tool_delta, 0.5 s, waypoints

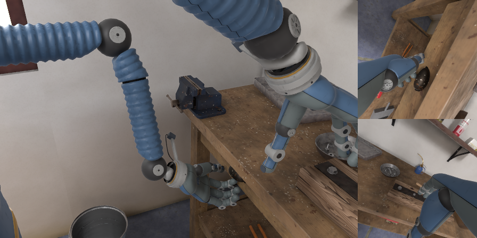R 273 414 558, 0 100 0, 98 0 22, 154, tips 26 -17 196, 37 167 199, 7 168 200, -22 168 194. L 209 745 887, 99 -9 -4, -10 -92 -37, 0, tips 106 -152 127, 41 -130 168, 9 -136 177, -24 -126 169. Camera 798, 0 50 87, 100 1 0

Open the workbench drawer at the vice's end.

R503495502500500500500 L511519508501500500500t500500501i500501500m500500500r500500500
